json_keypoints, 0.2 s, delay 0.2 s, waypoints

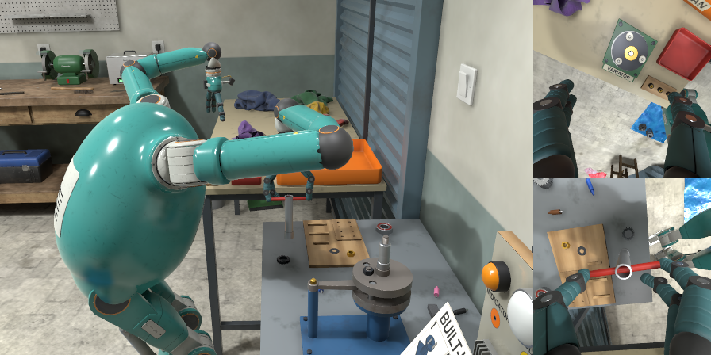R 367 -160 169, -8 -20 -98, -89 46 -3, 82, tips 0 -54 145, 12 57 146, -12 34 146. L 362 499 252, 1 0 -100, 0 -100 0, 126, tips 0 75 145, 12 -74 147, -12 -74 147. Base. Camera -145 -1251 726, 35 86 -38, 92 -39 -2
{"right": {"points": [376.3, -135.8, 285.7, 412.4, -183.7, 169.8, 321.6, -136.8, 167.2], "thumb": [0.0, -53.8, 145.4], "index": [11.5, 57.0, 145.9], "middle": [-11.5, 34.2, 146.4]}, "left": {"points": [361.4, 499.5, 372.2, 362.5, 426.0, 252.5, 362.2, 572.1, 252.0], "thumb": [0.0, 75.1, 145.4], "index": [11.5, -74.1, 146.5], "middle": [-11.5, -74.1, 146.5]}, "base": [0.0, 0.0, 0.000]}

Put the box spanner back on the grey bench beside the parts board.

{"right": {"points": [380.6, -83.2, 255.2, 409.7, -127.8, 139.1, 331.3, -89.1, 137.6], "thumb": [0.0, -38.2, 145.7], "index": [11.5, 34.1, 145.5], "middle": [-11.5, 34.7, 146.6]}, "left": {"points": [362.2, 498.6, 372.5, 362.3, 425.5, 252.6, 362.1, 571.6, 252.4]}}
